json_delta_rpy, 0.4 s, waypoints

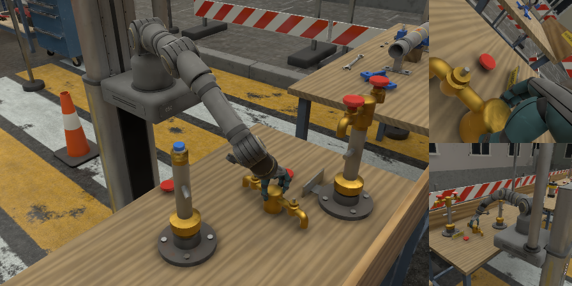R 579 -40 56, 0 0 -100, 16 99 0, 44, tips 13 11 104, 17 68 105, 3 67 105. Base. Camera 1018 -743 727, -58 62 -53, 74 67 -3

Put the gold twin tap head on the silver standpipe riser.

{"arm": {"position": {"x": -8.3, "y": -24.8, "z": 79.6}, "rotation": {"roll": -0.1, "pitch": 0.1, "yaw": -2.8}, "grip": 0.36, "thumb": {"thumb_x": 2.0, "thumb_y": 23.5, "thumb_z": -4.9}, "index": {"index_x": 0.0, "index_y": -14.9, "index_z": -2.8}, "middle": {"middle_x": 0.2, "middle_y": -10.8, "middle_z": -1.9}}, "base": {"forward": 0.2, "left": 0.0, "turn_left": 0.0}}
